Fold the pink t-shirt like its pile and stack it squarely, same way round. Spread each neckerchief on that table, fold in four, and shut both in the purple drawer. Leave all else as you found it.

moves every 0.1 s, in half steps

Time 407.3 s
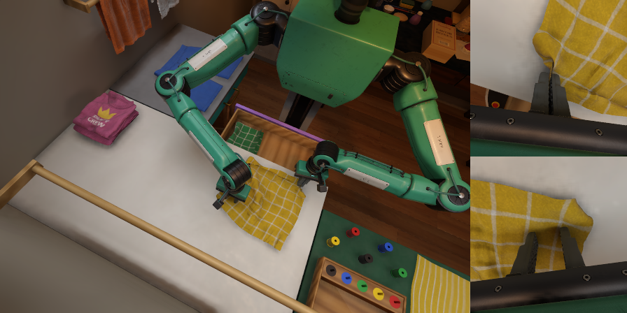C560 R515725328500600500409500542030e461660402 L585722342493599493402494518003e675663314

hold
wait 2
R499498502500500500490
R499500502
R501502503
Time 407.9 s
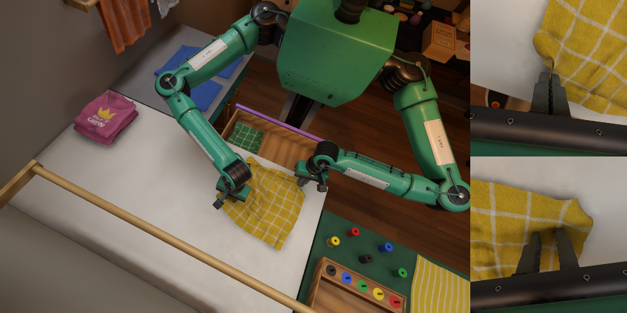C560 R515726328500600500409500542021e461660402 L585722342493599493402494518003e675663314

R502504501
R502506501
hold
hold
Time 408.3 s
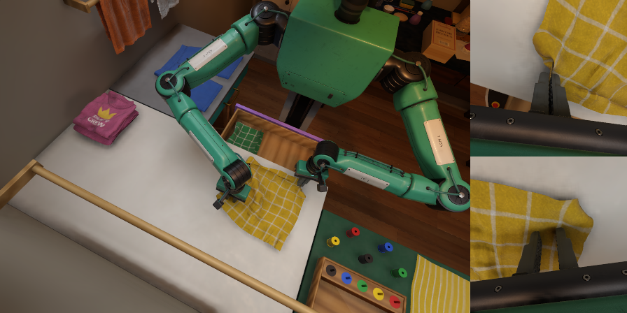C560 R515726328500600500409500542020e462660402 L585722342493599493402494518003e675663314

R501504503500500500490
R501504503500500500490
R501504503500500500491
hold
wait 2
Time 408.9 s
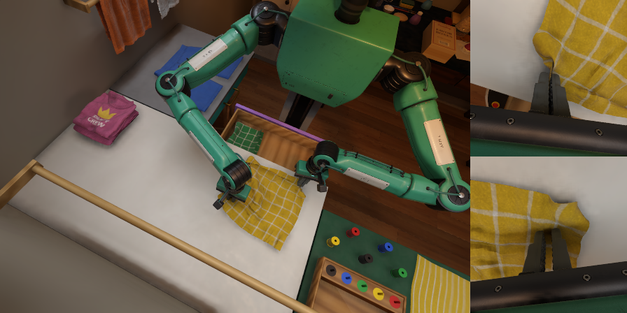C560 R515726328500600500409500542010e462660402 L585722342493599493402494518003e675663314

R501502503500500500495
R501502503500500500495
R501504503
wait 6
R501502503
hold
R499504502
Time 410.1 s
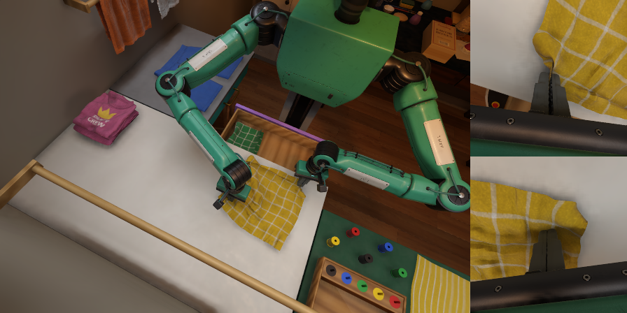C560 R515726328500600500409500542000e462660402 L585722342493599493402494518003e675663314

hold
hold
hold
hold
hold
R501502503
hold
R501504503
hold
hold
hold
hold
hold
hold
hold
R501502503
hold
R501504503
hold
hold
hold
hold
hold
hold
hold
hold
R501502503
hold
R501504503
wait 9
R501502503
hold
R501504503
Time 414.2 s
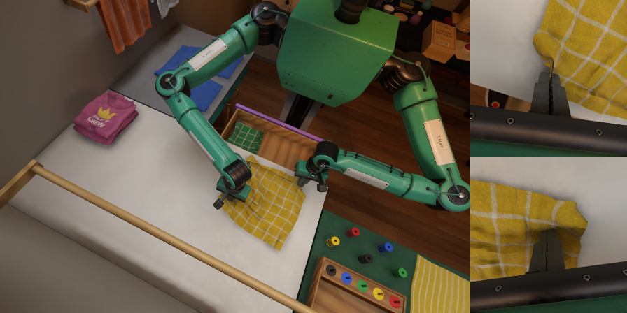C560 R515726328500600500409500542000e462660402 L585722342493599493402494518003e675663314

hold
hold
R498492499
R496486498
R494480494
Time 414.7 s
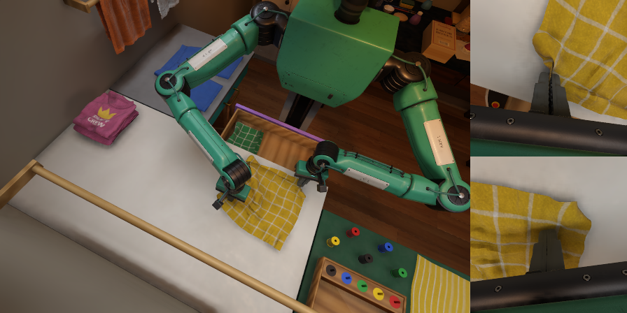C560 R515725327500600500409500542000e461659402 L585722342493599493402494518003e675663314

R492474494
R490472490
R488472489500498500500
R487474486500494500500
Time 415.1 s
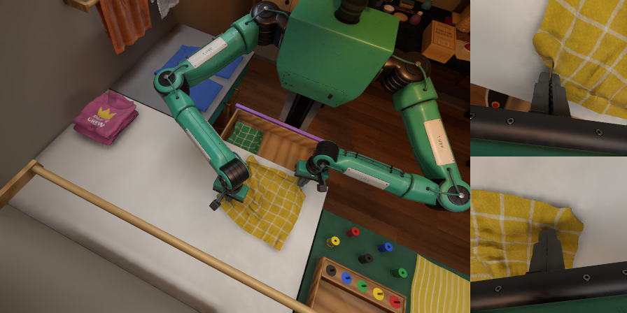C560 R512718324500600500409500541000e461657401 L585722342493599493402494518003e675663314

R486476484500490500500
R488478484500488500500
R489482487500488500500
R492488494
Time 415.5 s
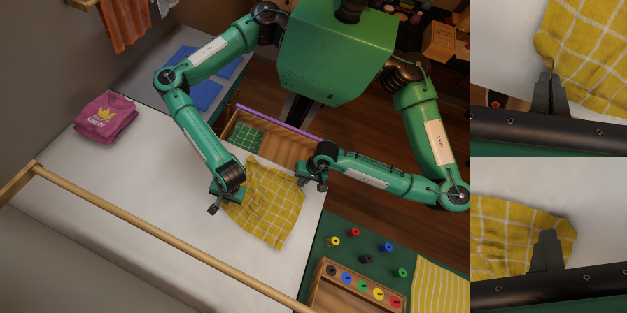C560 R510715321500600501406500533000e461654400 L585722342493599493402494518003e675663314

hold
hold
hold
R503502499497510501540
R505506498497520501540
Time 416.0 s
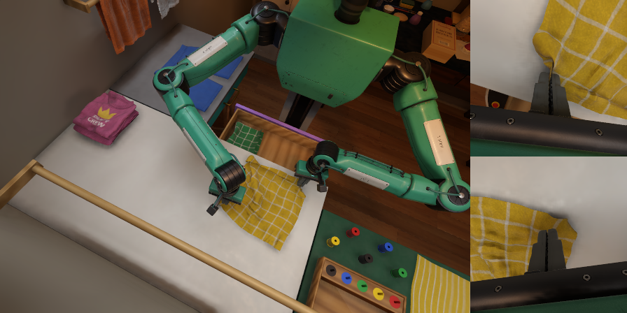C560 R510715320500600500407500536012e461654400 L585722342493599493402494518003e675663314

R506510497500526500535
R506514497500528500500
R505518498500526500500
R503520499500524500500
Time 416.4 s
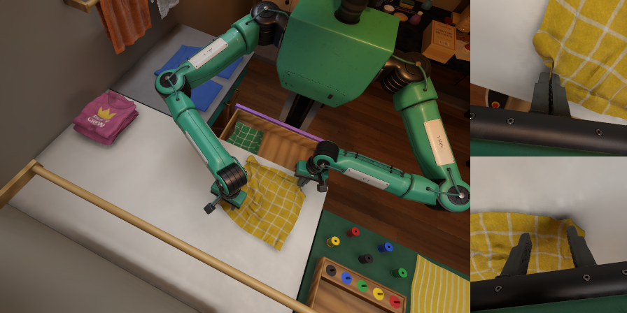C560 R511718320500600500415500553047e463656399 L585722342493599493402494518003e675663314

R500522500500522500500
R500524500498520499500
R499524502498514499500
R499522502499510502500
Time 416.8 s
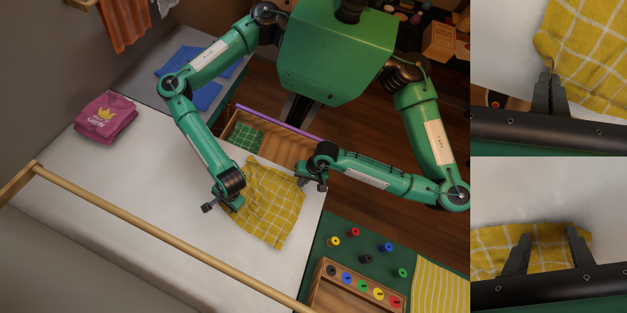C560 R511723319500600499424500565047e464660399 L585722342493599493402494518003e675663314

R499512502499506502500
R502502501500502500500
hold
hold
hold
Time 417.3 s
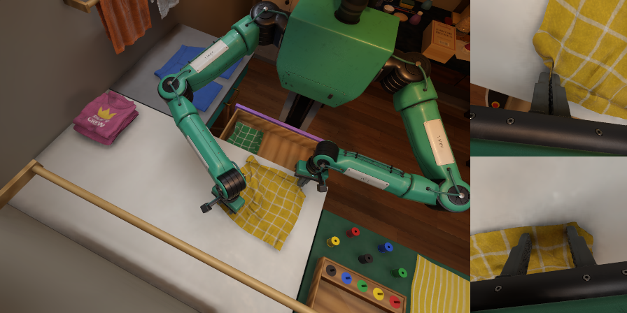C560 R511725319499600500426500567047e464660399 L585722342493599493402494518003e675663314

R499502502
R499504502
R501502503
hold
R501498503500500500497
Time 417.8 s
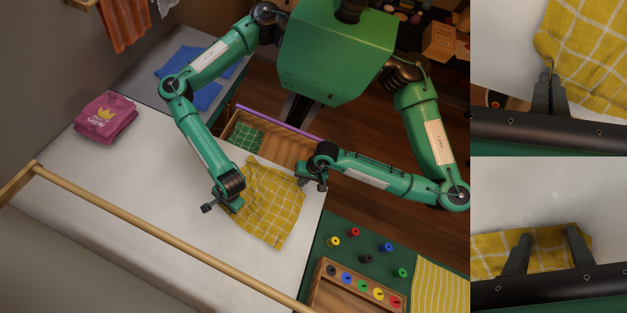C560 R511726319499600500426500567047e464661399 L585722342493599493402494518003e675663314

hold
hold
hold
hold
R500500500500500500490
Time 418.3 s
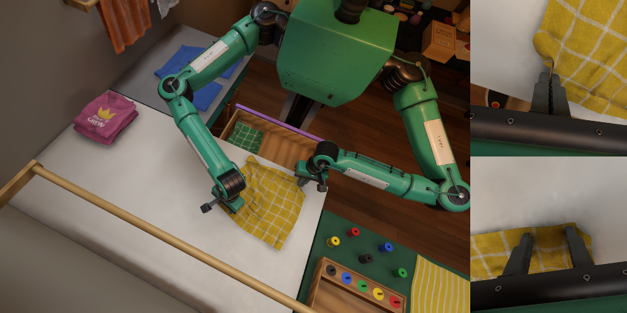C560 R511726319499600500426500567035e464661399 L585722342493599493402494518003e675663314

R500502500
R501504503
R501506503
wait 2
R501506503500500500490
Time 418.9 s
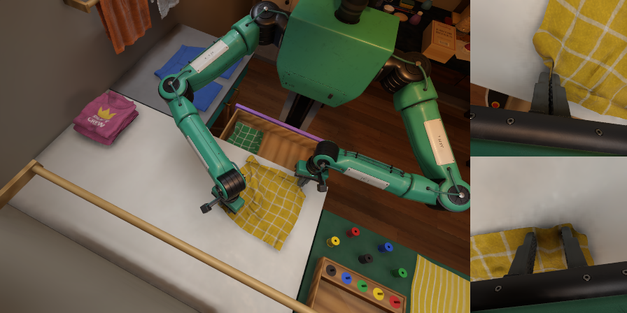C560 R511726319499600500426500567034e464661399 L585722342493599493402494518003e675663314

R501504503
R501504503500500500496
hold
hold
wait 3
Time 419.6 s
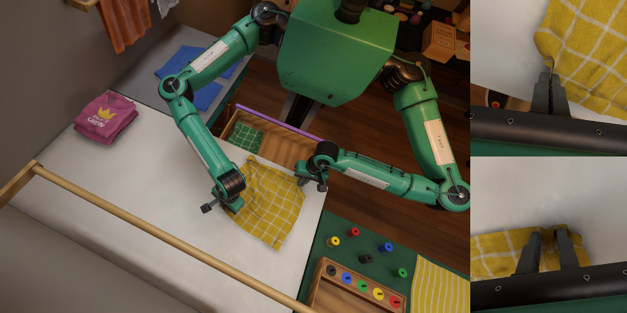C560 R511726319499600500426500567022e464661399 L585722342493599493402494518003e675663314

R501504503500500500490
hold
hold
hold
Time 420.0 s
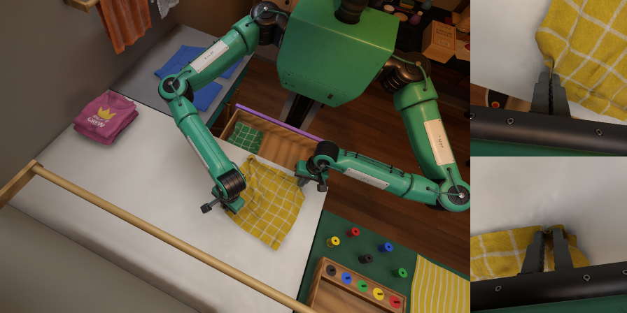C560 R511726319499600500426500567012e464661399 L585722342493599493402494518003e675663314

hold
hold
R501506503500500500494
R501504503500500500494
hold
